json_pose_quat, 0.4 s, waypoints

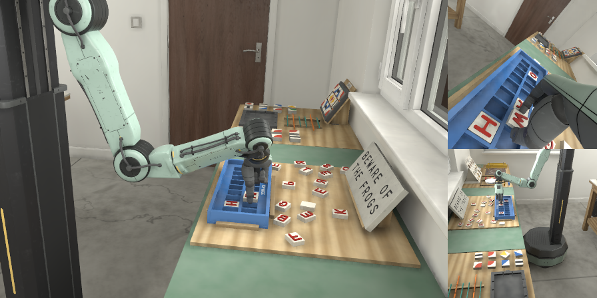R 499 200 53, 2 1 -100, -14 99 1, 19, tips 19 29 148, 20 81 150, 8 54 76, -13 52 68. Base. Camera 721 -967 614, -24 91 -33, 96 27 3
{"arm": {"position": [0.499, 0.200, 0.053], "rotation": [0.010, -0.069, 0.998, 0.006], "gripper": 0.019, "thumb": [0.019, 0.029, 0.148], "index": [0.020, 0.081, 0.150], "middle": [0.008, 0.054, 0.076], "ring": [-0.013, 0.052, 0.068]}, "base": [0.000, 0.000, 0.000]}

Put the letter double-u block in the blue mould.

{"arm": {"position": [0.503, 0.201, 0.067], "rotation": [0.010, -0.065, 0.998, 0.005], "gripper": 0.033, "thumb": [0.019, 0.020, 0.148], "index": [0.019, 0.092, 0.150], "middle": [0.008, 0.052, 0.085], "ring": [-0.013, 0.049, 0.076]}}
